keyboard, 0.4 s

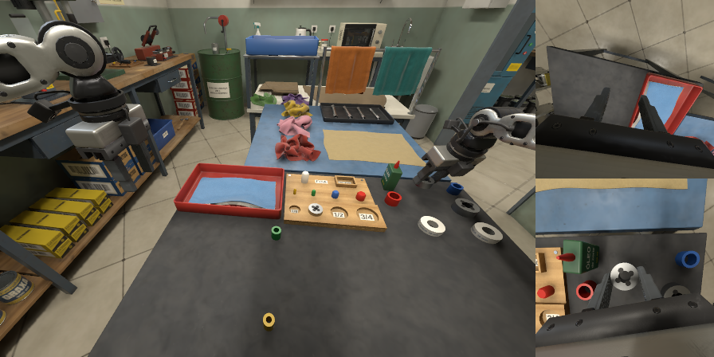R 461 373 456, -3 96 29, 99 0 10, 43. L -253 245 311, 1 100 0, 10 0 99, 50. Base. Head 0 39. Camera 437, 0 63 78, 100 0 0

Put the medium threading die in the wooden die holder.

R> a46 r4 s47 e1 x10
